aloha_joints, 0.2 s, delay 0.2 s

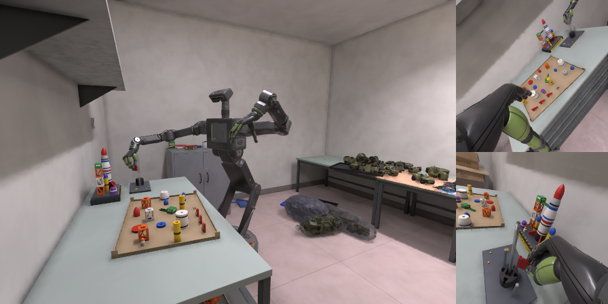R joints 66 55 -67 61 115 -52 -25, 601 -349 138, -4 39 -92, 93 34 11, 0, tips 15 42 123, 23 54 125, 6 53 125, -10 43 56, -22 42 51. L joints 104 80 -75 74 111 -90 -41, 442 500 365, 1 -1 -100, -76 65 -1, 96, tips 15 12 123, 21 -106 124, 4 -106 125, -13 -107 122, -28 -104 102. Torso joints 443. Base. Camera 1227 1095 459, -74 -66 -15, -66 75 0
[1.814, 1.391, -1.314, 1.285, 1.936, -1.577, -0.710, 1.00, 0.015, 0.012, 0.123, 0.021, -0.106, 0.124, 0.004, -0.106, 0.125, -0.013, -0.107, 0.122, -0.028, -0.104, 0.102, 1.146, 0.966, -1.168, 1.060, 2.001, -0.913, -0.437, 0.00, 0.015, 0.042, 0.123, 0.023, 0.054, 0.125, 0.006, 0.053, 0.125, -0.010, 0.043, 0.056, -0.022, 0.042, 0.051, 0.443, 0.000, 0.000, 0.000]

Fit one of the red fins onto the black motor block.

[1.814, 1.391, -1.313, 1.285, 1.936, -1.577, -0.709, 1.00, 0.015, 0.012, 0.123, 0.021, -0.106, 0.124, 0.004, -0.106, 0.125, -0.013, -0.107, 0.122, -0.028, -0.104, 0.102, 1.062, 0.917, -1.133, 0.986, 2.033, -0.881, -0.541, 0.00, 0.019, 0.083, 0.096, 0.018, 0.030, 0.111, 0.004, 0.030, 0.110, -0.010, 0.043, 0.056, -0.021, 0.041, 0.051, 0.443, 0.000, 0.000, 0.000]
